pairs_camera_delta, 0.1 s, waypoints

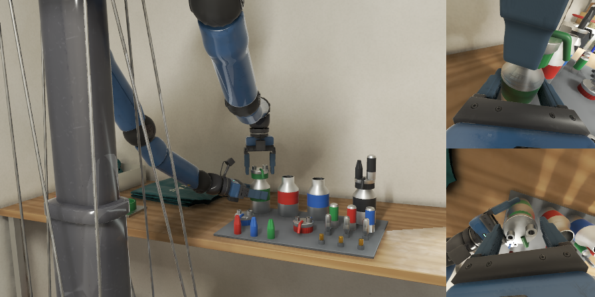R 130 78 1619, 2 99 16, 100 -3 1, 78. L 133 158 1632, 94 19 27, 24 15 -96, 71. Base. Camera 1338, -3 -99 -16

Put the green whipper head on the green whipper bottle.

R: position x=-1 y=-19 z=-3 rotation rx=-1.0 ry=-35.3 rz=-5.7 | L: position x=+1 y=-1 z=+0 rotation rx=-0.1 ry=+0.6 rz=+0.3 grip=-11 | base forward=+0 left=+0 turn_left=+0.0
